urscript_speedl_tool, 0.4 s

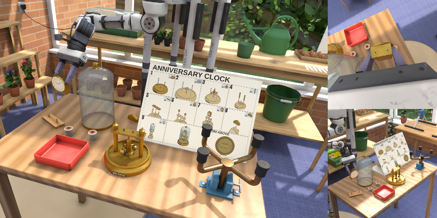R -362 388 853, -28 75 -60, -91 0 42, 50. Base. Camera 567, 4 50 87, 100 -9 0

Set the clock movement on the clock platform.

speedl(in_tool([0.161, -0.156, -0.025, 0.07, -0.07, -0.10]), a=5)
rq_move(163)
set_base([0.000, 0.000, 0.000])
